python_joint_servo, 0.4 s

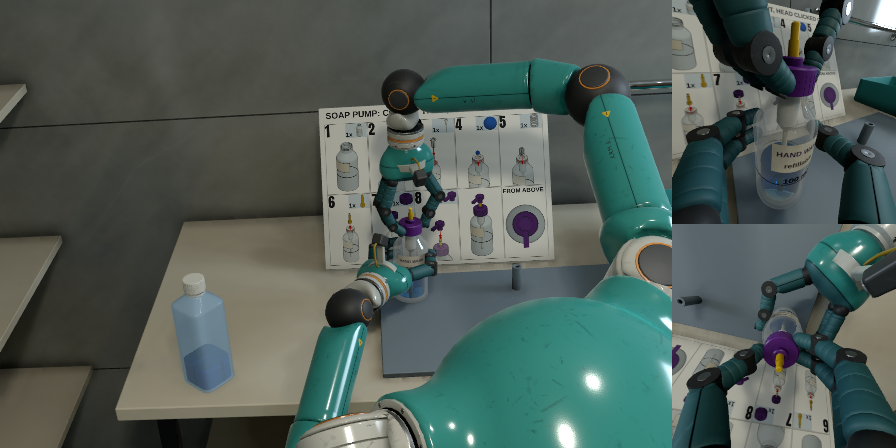R joints 145 67 -111 81 -61 83 145, 588 -242 955, 0 1 -100, 32 95 1, 29, tips 0 -28 145, 12 17 146, -12 19 147. L joints 72 4 -29 82 -133 32 -109, 593 -250 893, 44 -89 -9, -90 -44 0, 47, tips 0 34 145, 12 -30 147, -12 -32 146. Torso joints 356. Base. Camera -578 674 1768, 73 -48 -48, -58 -81 -7
right.servo_j([2.528, 1.172, -1.943, 1.410, -1.061, 1.451, 2.526])
right.gripper.move(0.029)
right.move_thumb(0.000, -0.028, 0.145)
right.move_index(0.012, 0.017, 0.146)
right.move_middle(-0.012, 0.019, 0.147)
left.servo_j([1.263, 0.066, -0.510, 1.436, -2.326, 0.558, -1.910])
left.gripper.move(0.047)
left.move_thumb(0.000, 0.034, 0.145)
left.move_index(0.012, -0.030, 0.147)
left.move_middle(-0.012, -0.032, 0.146)
torso.move(0.356)
base.move(0.000, 0.000, 0.000)

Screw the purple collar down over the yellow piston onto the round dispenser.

right.servo_j([2.542, 1.171, -1.969, 1.416, -1.053, 1.442, 2.754])
right.gripper.move(0.014)
right.move_thumb(0.000, 0.002, 0.132)
right.move_index(0.012, -0.006, 0.136)
right.move_middle(-0.012, -0.007, 0.136)
left.servo_j([1.260, 0.069, -0.507, 1.438, -2.325, 0.558, -1.908])
left.gripper.move(0.032)
left.move_thumb(0.000, 0.009, 0.138)
left.move_index(0.012, -0.010, 0.141)
left.move_middle(-0.012, -0.015, 0.142)
